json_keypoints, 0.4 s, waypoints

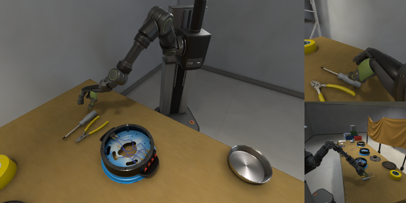R 334 -639 97, 38 -45 -81, -64 -76 12, 38, tips 17 23 113, 25 77 114, 7 78 114, -12 46 64, -26 44 58. Camera 909 -435 579, -73 16 -66, 20 98 2
{"arm": {"points": [289.3, -584.9, 194.7, 353.1, -616.5, 93.8, 315.6, -660.7, 100.8], "thumb": [16.5, 23.0, 112.8], "index": [25.4, 77.2, 113.9], "middle": [6.7, 77.7, 114.3], "ring": [-12.0, 46.2, 63.6], "little": [-26.0, 43.9, 57.9]}}

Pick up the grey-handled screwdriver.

{"arm": {"points": [276.9, -578.9, 134.9, 340.7, -610.3, 33.9, 303.3, -654.5, 40.9], "thumb": [16.6, 22.7, 112.9], "index": [25.3, 77.5, 113.9], "middle": [6.6, 77.2, 114.3], "ring": [-12.0, 46.2, 63.7], "little": [-26.0, 43.9, 58.0]}}
